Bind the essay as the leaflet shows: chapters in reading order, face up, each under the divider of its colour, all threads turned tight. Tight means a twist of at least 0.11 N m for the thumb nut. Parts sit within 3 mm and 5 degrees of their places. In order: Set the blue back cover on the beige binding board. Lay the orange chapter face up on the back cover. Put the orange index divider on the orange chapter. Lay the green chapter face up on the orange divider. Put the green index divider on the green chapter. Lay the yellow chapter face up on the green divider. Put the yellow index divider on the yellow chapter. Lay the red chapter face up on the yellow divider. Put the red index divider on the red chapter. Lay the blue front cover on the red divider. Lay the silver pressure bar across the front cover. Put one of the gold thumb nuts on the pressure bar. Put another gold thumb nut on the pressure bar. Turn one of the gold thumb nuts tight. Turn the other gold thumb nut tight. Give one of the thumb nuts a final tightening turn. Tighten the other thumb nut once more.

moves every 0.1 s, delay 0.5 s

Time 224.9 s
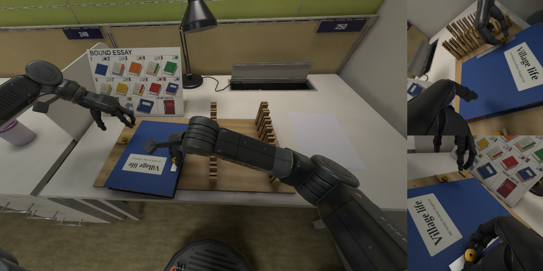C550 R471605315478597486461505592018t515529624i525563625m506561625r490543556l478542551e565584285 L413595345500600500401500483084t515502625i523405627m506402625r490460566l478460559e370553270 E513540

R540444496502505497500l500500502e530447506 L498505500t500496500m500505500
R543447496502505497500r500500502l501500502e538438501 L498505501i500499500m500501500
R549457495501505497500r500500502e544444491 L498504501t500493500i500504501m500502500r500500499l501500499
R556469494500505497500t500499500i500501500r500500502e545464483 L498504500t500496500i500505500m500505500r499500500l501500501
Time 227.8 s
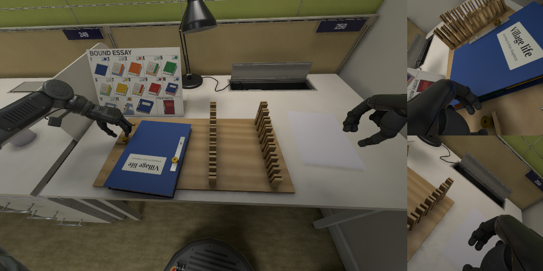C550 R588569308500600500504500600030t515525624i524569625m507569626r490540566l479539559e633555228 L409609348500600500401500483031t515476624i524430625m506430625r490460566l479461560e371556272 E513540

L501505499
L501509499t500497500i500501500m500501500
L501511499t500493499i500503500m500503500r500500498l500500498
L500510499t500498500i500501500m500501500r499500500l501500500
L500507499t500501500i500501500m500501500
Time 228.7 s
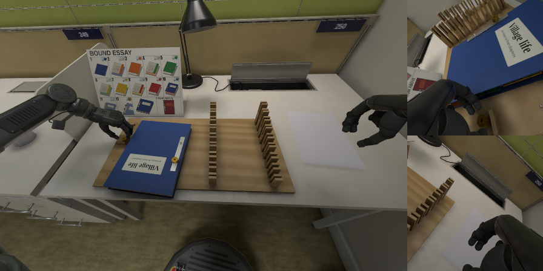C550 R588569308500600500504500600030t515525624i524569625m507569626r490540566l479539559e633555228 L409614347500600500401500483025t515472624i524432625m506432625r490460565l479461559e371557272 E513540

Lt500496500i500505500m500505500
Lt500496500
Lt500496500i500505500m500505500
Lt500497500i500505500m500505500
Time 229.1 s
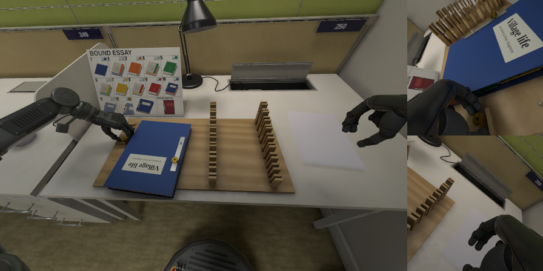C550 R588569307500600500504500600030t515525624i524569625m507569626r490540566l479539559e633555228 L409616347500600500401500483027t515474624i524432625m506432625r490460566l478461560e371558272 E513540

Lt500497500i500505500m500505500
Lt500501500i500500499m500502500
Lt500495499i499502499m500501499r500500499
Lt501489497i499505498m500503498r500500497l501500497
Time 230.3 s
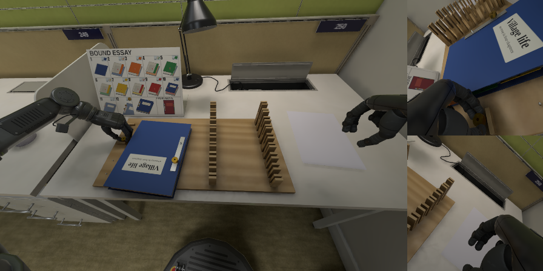C550 R588569308500600500504500600030t515525624i524569625m507569626r490540566l479539559e633555228 L409616347500600500401500483014t515468624i524439625m507440625r490460562l479461556e371558272 E513540

L501480499r500499498l500499498
L504471499500496500500
L508468497500492500500
L516472496500485500500r499499499l500499499
L523480495500478500500
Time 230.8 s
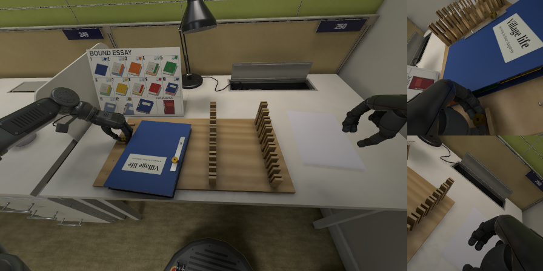C550 R588569307500600500504500600030t515525624i524569625m507569626r490540566l479539559e633555228 L409615347500600500401500483014t515468624i524439625m507440625r490460559l479461553e371557272 E513540

L527488493500473500500
L529493492500471500500t501490497i499506498r500498499l500499500
L530495492500470499500t501488496m499505498
L531496493500469499500t501487496i499507498m499506498
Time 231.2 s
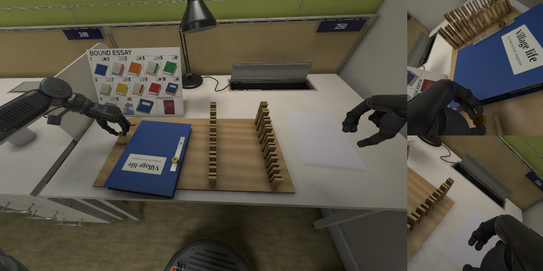C550 R588569307500600500504500600030t515525624i524569625m507569626r490540566l479539559e633555228 L412603347500600500404500471014t515468624i524439625m507440625r490459557l479459551e369555269 E513540

L530496493500469500500
L530496492500469500500
L529496493500469500500i498507498
L527497494500469499500e511504524
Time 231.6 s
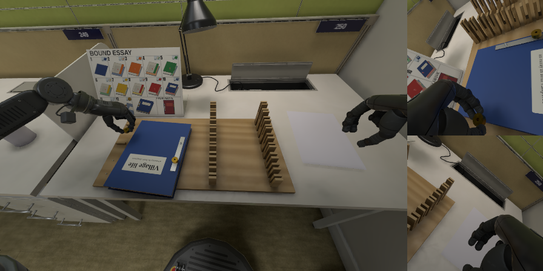C550 R588569308500600500504500600030t515525624i524569625m507569626r490540566l479539559e633555228 L423600345499600500421499439014t515468624i524439625m507440625r490458556l478458551e367552263 E513540

L524498495501469499500
L521499496501469500500
L520501496500469500500
L520502495499469500500
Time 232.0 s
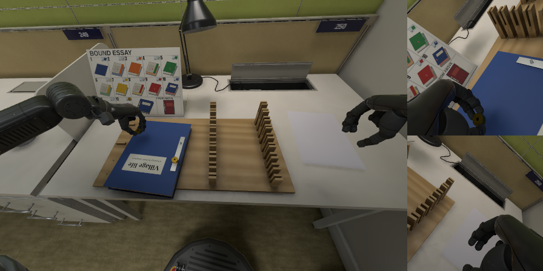C550 R588569308500600500504500600030t515525624i524569625m507569626r490540566l479539559e633555229 L435599342499600500455499411013t515468624i524439625m506440625r490457556l478458551e368554267 E513540

L519502495499469500500
L518502495500469500500
L518503495500469501500e538503536
L519503495499469501500e540492535
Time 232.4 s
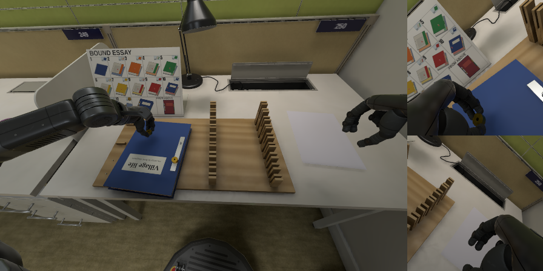C550 R588569308500600500504500600030t515525624i524569625m507569626r490540566l479539559e633555228 L445598340500600501499501400013t515468624i524439625m506440625r490457556l478458551e375557280 E513540

L520502495499469500500e540479532
L519503495499470500500e540468528
L518502495499471500500e539464523
L518501496499472500500e538469518
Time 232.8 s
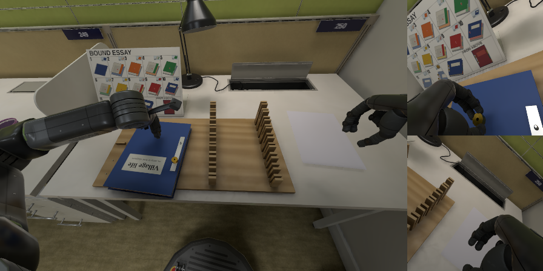C550 R588569307500600500504500600030t515525624i524569625m507569626r490540566l479539559e633554228 L453599338501600501543501410013t515468624i524439625m506440625r490457556l478458551e390560296 E513540

R499498499 L519501495500473500500e538477515
L518502495500475500500e533483511
L515502496500479500500e528490508
L512501497500483500500e522495506
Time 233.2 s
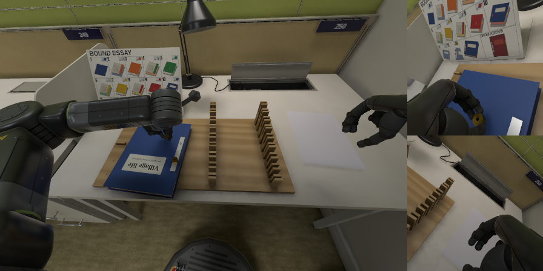C550 R588569307500600500504500600030t515525624i524569625m507569626r490540566l479539559e632555228 L461601337500600500578500437013t515468624i524439625m506440625r490457556l478458551e406549308 E513540

L506500498500491500500e512499503
Le504500501
L499499499500500499500
hold
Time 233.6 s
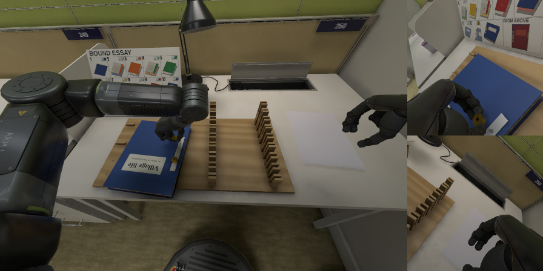C550 R588569307500600500504500600030t515525624i524569625m507569626r490540566l479539559e632555228 L470603335500600500597501474013t515468624i524439625m506440625r490457556l478458551e420541313 E513540

hold
L499501500e502497500
L499503500e503495500
L500504500e503495500
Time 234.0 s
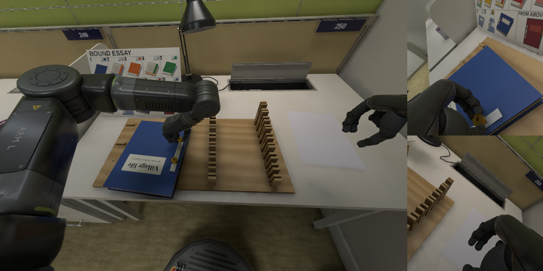C550 R588569307500600500504500600030t515525624i524569625m507569626r490540566l479539559e632555228 L472603335499600500598501482013t515468624i524439625m506440625r490457556l478458551e423541314 E513540

L500505500e503496500
L499504500e503496500
L499503499e503495500
L499499499e499501500
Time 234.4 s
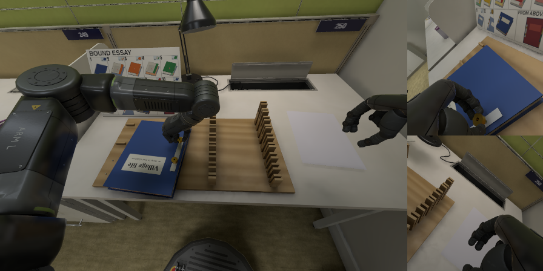C550 R588569307500600500504500600030t515525624i524569625m507569626r490540566l479539559e632554228 L472604335500600500598500482013t515468624i524439625m506440625r490457556l478458551e423540314 E513540

Le498504500
hold
hold
hold
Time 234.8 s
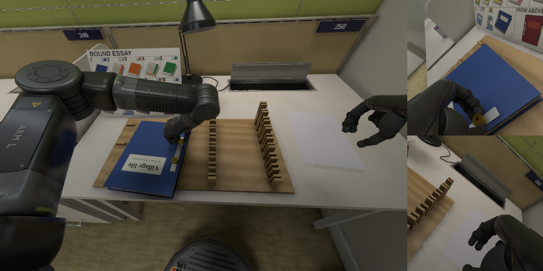C550 R588569308500600500504500600030t515525624i524569625m507569626r490540566l479539559e632555228 L472605335500600500598500482013t515468624i523439625m506440625r490457556l478458551e425538314 E513540

Lt500488497
L499499499
L499497499
L499496499e501491499
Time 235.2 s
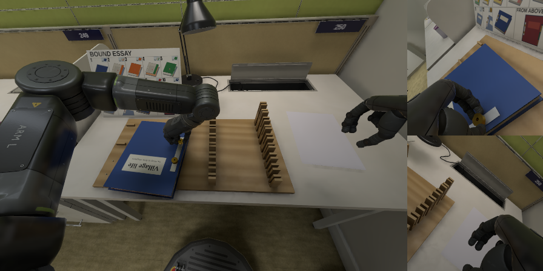C550 R588570308500600500504500600030t515525624i524569625m507569626r490540566l479539559e632555228 L472605335500600500598500482013t515468624i524439625m506440625r490457556l478458551e424539314 E513540

L499495500e503489499
L499495499e503491499
L499497499
hold
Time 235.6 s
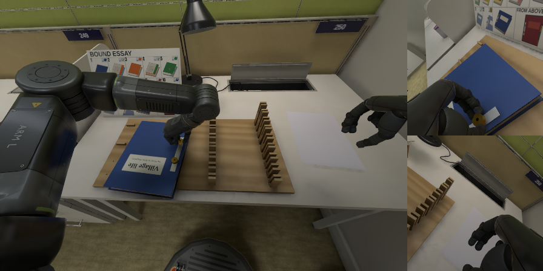C550 R588570308500600500504500600030t515525624i524569625m507569626r490540566l479539559e632555228 L472605335500600500598500482013t514468624i523439625m506440625r490457556l478458551e424539314 E513540

hold
hold
hold
L498499500
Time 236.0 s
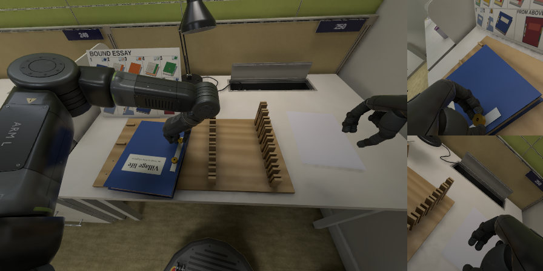C550 R588570308500600500504500600030t515525624i524569625m507569626r490540566l479539559e632555228 L472604335500600500598500482013t514468624i523439625m506440625r490457556l478458551e425535314 E513540

L497499500
hold
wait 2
L499500499
L499501499e503497500
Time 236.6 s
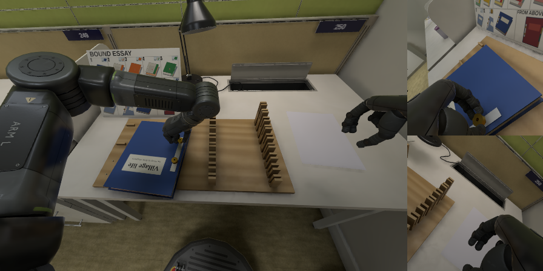C550 R588570308500600500504500600030t515525624i524569625m507569626r490540566l479539559e632555228 L472604335500600500598500482013t514468624i523439625m506440625r490457556l478458551e424535314 E513540

L499503500e504495500
L499503500e504495500
L499504499e504496500
L499503499e506495500
L499502499e504493499
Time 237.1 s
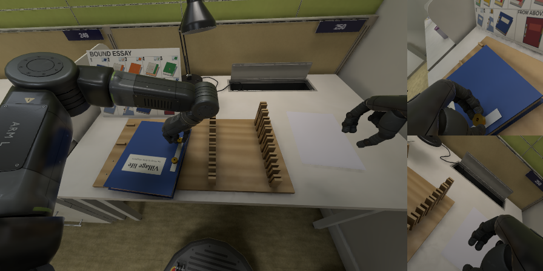C550 R588570308500600500504500600030t515525624i524569625m507569626r490540566l479539559e632555228 L472604335500600500598500482013t514468624i523439625m506440625r490457556l478458551e425534313 E513540

L499501500e504493499
L499500500e503494499
hold
Lt501490497i499505499m500504498
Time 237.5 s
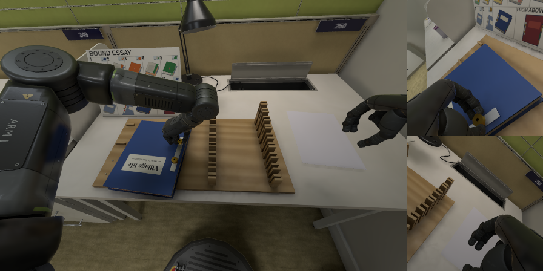C550 R588569307500600500504500600030t515525624i524569625m507569626r490540566l479539559e632554228 L472606335500600500598500482013t514468624i523439625m506440625r490457556l478458551e426532313 E513540

Lt501491497
hold
L499499500500503500500t501493498i500503499m500503499
L499499500500514500500t500498500i500501500m500501500
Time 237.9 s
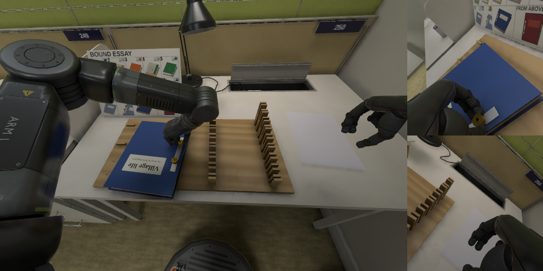C550 R588570308500600500504500600030t515525624i524569625m507569626r490540566l479539559e632555228 L472607335500600500598500482013t514468624i523440625m506440625r490457556l478458551e427530313 E513540

L499499500500526500500t500500501i500499500m500499500
L499500500500539500500t500499500e480491493
L499500500500549499500
L499499499500552499500m500501500
L498500498500552500500e459496483
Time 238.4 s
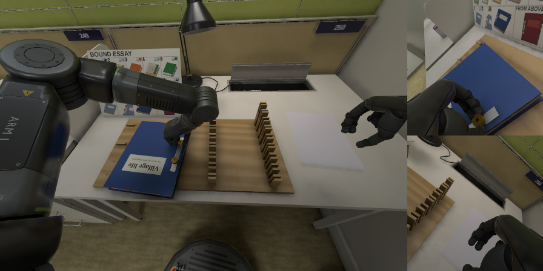C550 R588570308500600500504500600030t515525624i524569625m507569626r490540566l479539559e632555228 L472607335500600500596500473014t514469624i524440626m506440625r490457556l478458551e426530313 E513540

Re500503503 L498499499500553500500m500502500
L499499498500553500500e448513476
L498500499500553499500t498497499i500501500
L498498500500551499500t499497499
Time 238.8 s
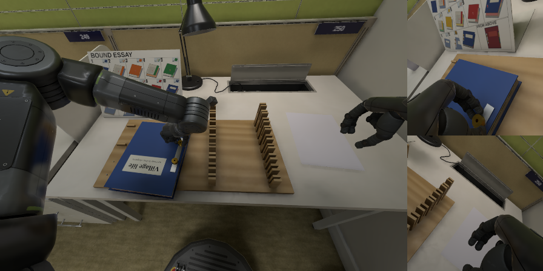C549 R588571308500600500504500600030t515525624i524569625m507569626r490540566l479539559e632555228 L472608336500600500567500426017t515470625i523439626m506439625r490457556l478458551e415528309 E513540

L499498499500545499500t499497499m500501499
L500499499500540499500e482499483
L500499499500536499500t499497499i499503499m500502499
L499499500500533499500
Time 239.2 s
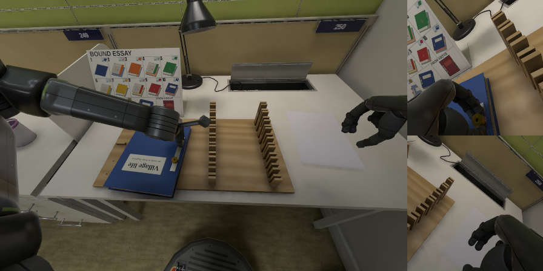C550 R588569307500600500504500600030t515525624i524569625m507569626r490540566l479539559e633554228 L472607335499600499485499401016t514470625i524438626m506440625r490457556l478458551e395530298 E513540

L499499500500530499500e494509497
L499498500500529499500e495521499
L499499500500531500500i500503499e496528503
L500499499501534500500e501530507
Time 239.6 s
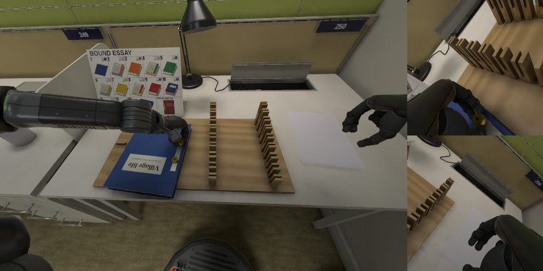C550 R588570308500600500504500600030t515525624i524569625m507569626r490540566l479539559e633555228 L472607335499600499436499423015t514469624i524438626m506439625r490457556l478458551e386531291 E513540

L500498499501536499500e504532509
L499499499500542500500i499504499m501502499
L499499499500548500500t500496500
L499499499500552500500
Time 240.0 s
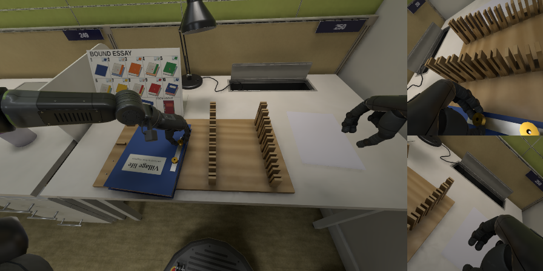C550 R588570308500600500504500600030t515525624i524569625m507569626r490540566l479539559e633555228 L472607335500600499409499459015t514469624i523438626m506440625r490457556l478458551e384537291 E513540

L499499499500553500500e538505528
L499499499500554500500
L499499499500552500500m500503498e542500524
L499499499500542500500i499505498
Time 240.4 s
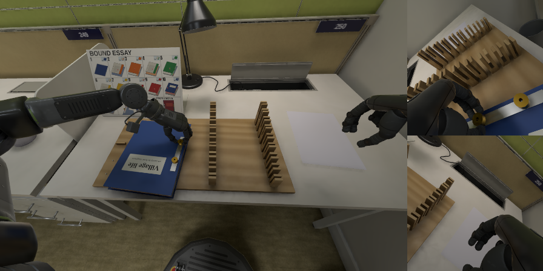C550 R588569307500600500504500600030t515525624i524569625m507569626r490540566l479539559e633554228 L472607335499600500401499516015t514469624i524438626m506439625r490457556l478458551e390547297 E513540

L499499499500531501500t501498499i499504498m499502498e527494512
L499499499500517501500t501504499i499496499m499496499r500500501l500500501
L498498500500504500500t502505499i500495499m500494500r500502504l501502503
L499499499500491500500t502505499i500494499m500493500r500501503l501503504
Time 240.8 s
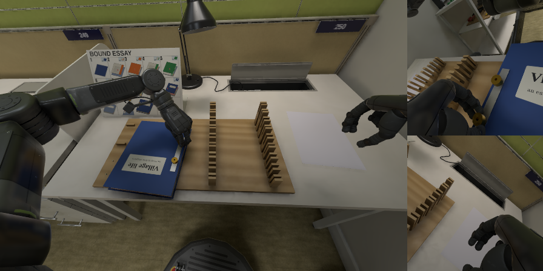C550 R588570308500600500504500600030t515525624i524569625m507569626r490540566l479539559e632555228 L472607335500600500441500581015t513469625i523439626m506439625r490457556l478458551e406549308 E513540

L499499499500480500500t501503500i501496500m501496501r500502506l500501504
L499499499500466500500t500501501i501498501l500501502e474499488
L499499500500454500500r500500504l500500502
L499499499500449500500r500500502e460497476
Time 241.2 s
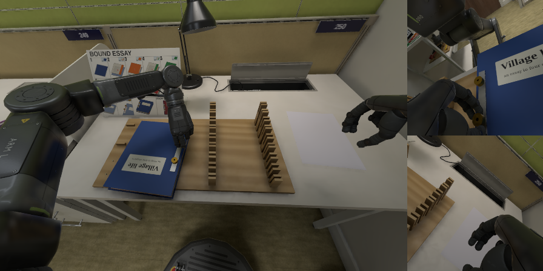C550 R588570307500600500504500600030t515525624i524569625m507569626r490540566l479539559e632555228 L472607335500600500476500597018t514471624i523437625m505437624r490457556l478458551e412548311 E513540

L499499499500448500500r500500502l501500502
L499498499501447500500r500500502
L500499499501449499500r500500502l500500502e468490473
L500498499501454499500l500500502e477485478
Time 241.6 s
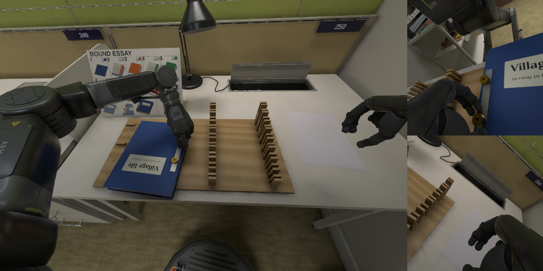C550 R588570307500600500504500600030t515525624i524569625m507569626r490540566l479539559e632555228 L472607335499600500441500581028t515475624i524432625m506432625r490460563l478461556e402548306 E513540

L500498499500460499500
L501498499500464499500e493485490
L500500498500466500500
L500499498501468500500e500487497
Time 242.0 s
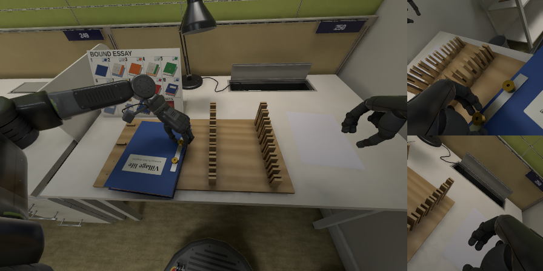C550 R588570308500600500504500600030t515525624i524569625m507569626r490540566l479539559e633555228 L472607335499600500402499518027t515475625i524432625m507432625r490460565l479461558e388545295 E513540

L500499499500468500500
L500498500500467500500
L500499500500463500500
L501499500501460500500
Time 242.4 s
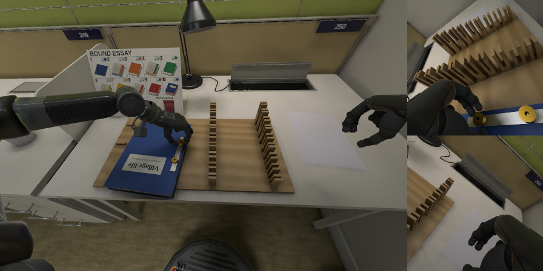C550 R588569308500600500504500600030t515525624i524569625m507569626r490540566l479539559e633555228 L472607335499600499410499455027t515475625i524432625m507432625r490460566l479461560e383539290 E513540

L500499500501455500500e525497522
L500499500500450500500
L500498500500448500500e542494530
L500499499500447501500
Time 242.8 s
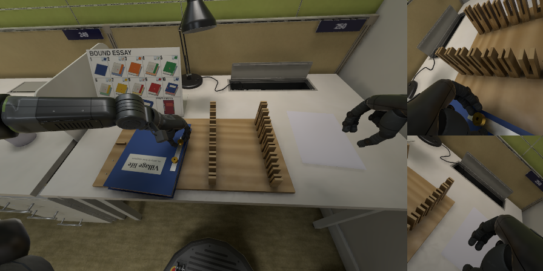C550 R588569308500600500504500600030t515525624i524569625m507569626r490540566l479539559e633555228 L471607335499600499437499423027t515475625i524432625m507432625r490460566l479461560e385537291 E513540

L500499499500447501500e549497527
L500501499499446501500t500498499
L499500499499447501500e544498517
L499499498499447501500t500493499i499502500m500502500r500500499l500500499e543489512
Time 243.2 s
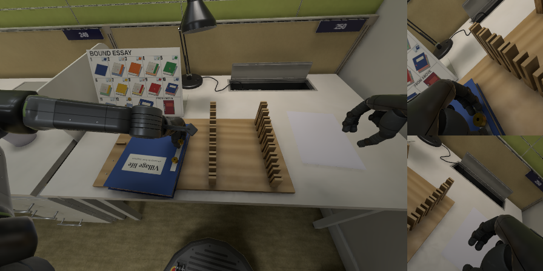C550 R588570308500600500504500600030t515525624i524569625m507569626r490540566l479539559e633555228 L472607335501600500509500400027t515475625i524432625m507432625r490460566l479461560e398536302 E513540

L499498499499455501500t500498500i500503500m500503500r500501500l501500500e537479506
L500499499499467501500t500498500i500504500m500504500r500501500e527484503
L499498499500481500500t500503500i500504500m500504500r500500501
Lt500499500i499500500m499500500r500499500
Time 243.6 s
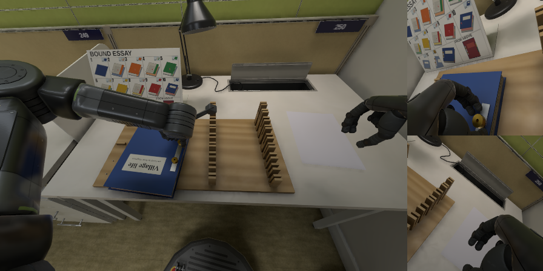C550 R588570308500600500504500600030t515525624i524569625m507569626r490540566l479539559e632555228 L472607335501600500577499436026t515473624i524432625m507432625r490460566l479461560e416536311 E513540

Lt501492498i499502499m500502499r500499498l500500499
L499499499499500500500t501485496i499505498m500505498r500500497l500500497
Lt501483495i500507498m500507497r500500497
Lr500500497l501500497
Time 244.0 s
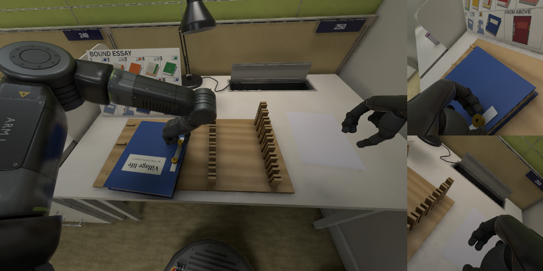C550 R588570307500600500504500600030t515525624i524569625m507569626r490540566l479539559e632555228 L472607335500600500598500479020t515471624i524436625m507435625r490460566l479461559e427530313 E513540

L498499500500508500500t502486496r500500497
L498499500500520500500r500500497l500500498
L498499500500534500500t502485496m500504499r500500497l500500498e484491494
L498499500501545499500i499506499r500500497l500500498
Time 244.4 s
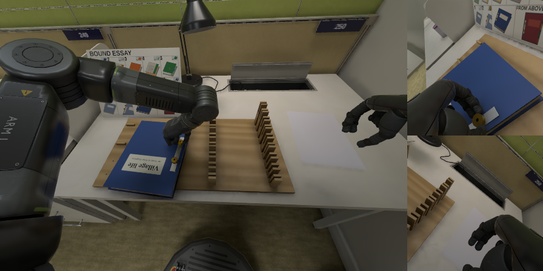C550 R588569307500600500504500600030t515525624i524569625m507569626r490540566l479539559e632555228 L472607335500600500598500482015t515468623i523438624m506439624r490460564l479461558e427530313 E513540

L498499500501552499500
L498500500500553500500t500486496r499499498l500499498e462494486
L499499500500553500500t500488496i499504498m500503499
L499499500500553500500t499489496m500502499
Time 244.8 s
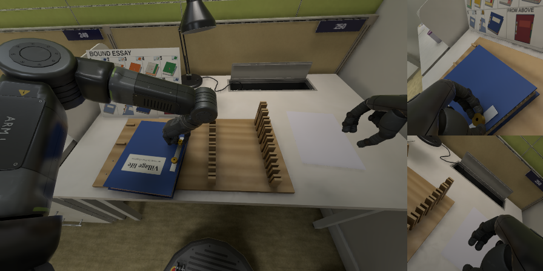C550 R588570308500600500504500600030t515525624i524569625m507569626r490540566l479539559e632554228 L472607335500600499593500463014t516468624i524439624m506439623r491460561l479461555e424528312 E513540

L499499500500554499500t499490497i499503499m500501500r500499499l500499499e447516474
L499499500501554499500
L499499500501549499500t500487496i499505499m500503499r500499499l500499499
L499499500501544499500r500499499e477502479
